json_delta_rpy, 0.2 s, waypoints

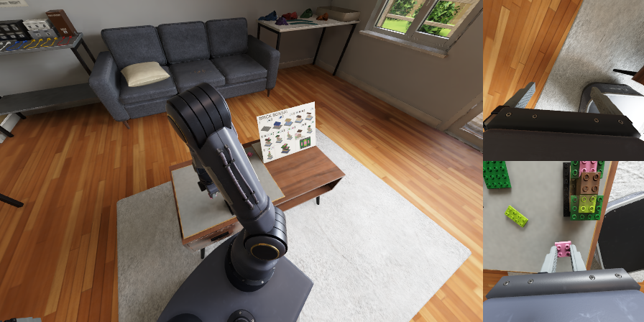R 369 -242 564, 1 0 -100, -96 26 -1, 24. L 421 438 597, 0 0 -100, 0 -100 0, 110. Base. Head -49 50. Camera 23 -57 1244, 42 -48 -77, -75 -66 0

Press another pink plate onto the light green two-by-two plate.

{"right": {"position": {"x": -63.7, "y": -56.3, "z": -5.0}, "rotation": {"roll": 0.0, "pitch": 0.8, "yaw": -3.2}, "grip": 0.00}, "left": {"position": {"x": 0.0, "y": -0.5, "z": 0.5}, "rotation": {"roll": 0.1, "pitch": -0.1, "yaw": 0.0}}, "base": {"forward": 0.3, "left": 0.5, "turn_left": 0.0}}
